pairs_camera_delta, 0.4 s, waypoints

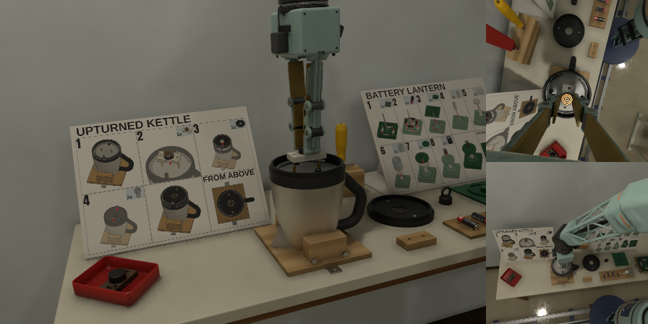R 125 -45 803, 7 95 30, 36 26 -90, 30. Camera 1194, -7 -95 -29

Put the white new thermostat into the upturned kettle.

position x=+2 y=+17 z=+5 grip=-30
